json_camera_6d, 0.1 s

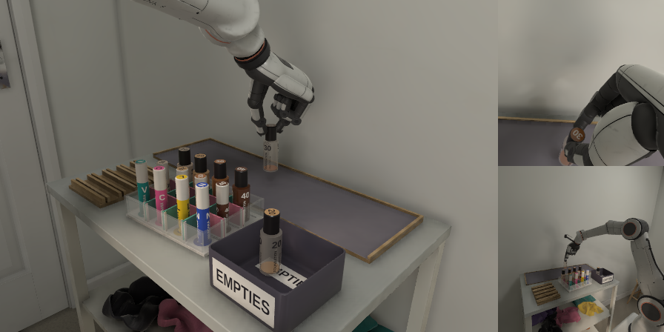R 49 -86 872, -12 74 66, 92 -16 35, 8, tips 22 46 177, 23 86 178, 9 64 89, -14 60 80, -31 59 72. Base. Camera 1200, 1 -92 -38
{"arm": {"position": [0.049, -0.086, 0.872], "rotation": [-0.367, -0.650, 0.666, 0.922, -0.159, 0.354], "gripper": 0.008, "thumb": [0.022, 0.046, 0.177], "index": [0.023, 0.086, 0.178], "middle": [0.009, 0.064, 0.089], "ring": [-0.014, 0.060, 0.080], "little": [-0.031, 0.059, 0.072]}, "base": [0.000, 0.000, 0.000]}

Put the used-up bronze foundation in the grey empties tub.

{"arm": {"position": [0.055, -0.075, 0.826], "rotation": [-0.478, -0.626, 0.616, 0.861, -0.196, 0.470], "gripper": 0.000, "thumb": [0.023, 0.058, 0.173], "index": [0.024, 0.074, 0.175], "middle": [0.009, 0.064, 0.090], "ring": [-0.015, 0.060, 0.079], "little": [-0.030, 0.059, 0.073]}, "base": [0.000, 0.000, 0.000]}
